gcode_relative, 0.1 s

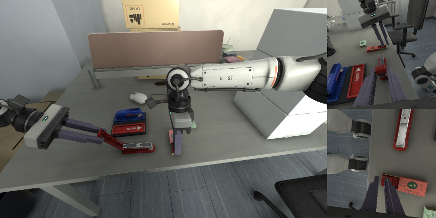R 406 -75 33, -23 0 -97, 97 0 -23, 14. L 434 181 97, 0 -89 -46, -100 0 0, 26. Base. Head -5 41. Camera 154 -7 450, 75 -6 -66, -8 -100 0

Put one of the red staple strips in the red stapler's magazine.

T2 G91 G1 X0.0 Y0.0 Z0.0 A0.0 B0.0 C0.0 S23.6
